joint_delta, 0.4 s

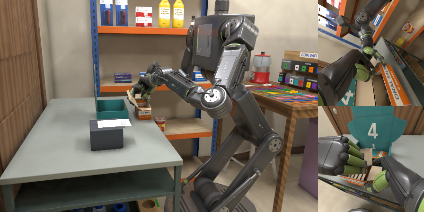R joints -3 37 -22 126 38 -51 52, 380 -94 63, -1 67 -74, 100 0 -1, 54, tips 15 12 124, 23 82 126, 6 81 125, -10 43 56, -22 41 51. L joints 32 30 -61 119 46 -41 -29, 373 -71 96, 41 -37 -83, 6 92 -38, 0, tips 15 -36 124, 16 -58 126, 6 -44 74, -10 -40 66, -21 -39 60. Torso joints 423. Base. Camera 593 1127 372, -24 -94 -26, -97 24 2

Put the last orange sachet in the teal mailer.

R500500500500500500500485t499515498i500493499m501492498r500499500l500500500 L501493491483505511488501t500501500i500499500m500500500r500500499l500500500 B500500500
